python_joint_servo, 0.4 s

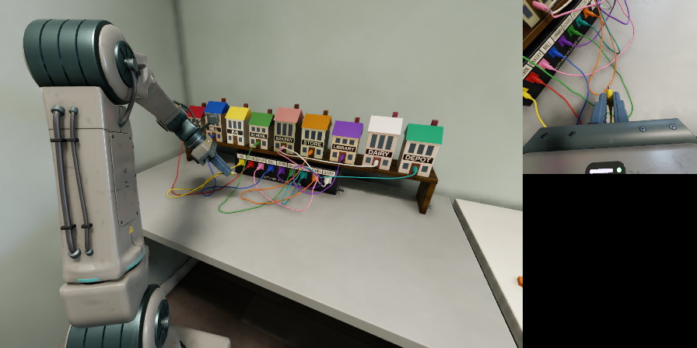R joints -20 11 -3 107 -43 68 108, 520 -6 122, 20 -61 -77, -95 -31 1, 10. Torso joints 310. Base. Camera -112 -253 430, 88 19 -43, 21 -98 1
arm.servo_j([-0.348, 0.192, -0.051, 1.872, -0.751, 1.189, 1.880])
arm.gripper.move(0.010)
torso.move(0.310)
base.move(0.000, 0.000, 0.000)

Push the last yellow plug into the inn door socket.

arm.servo_j([-0.330, 0.220, -0.019, 1.770, -0.774, 1.062, 1.630])
arm.gripper.move(0.000)
